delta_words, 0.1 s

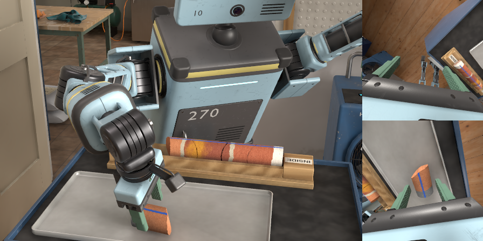R -60 558 845, 13 93 35, -35 38 -86, 64. L 464 367 1100, 0 100 1, -95 0 -32, 110. Base. Camera 614, 0 40 92, 100 0 0

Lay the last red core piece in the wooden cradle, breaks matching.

R right 3 down 17 away 7 tipaway 0 L right 0 B500500500
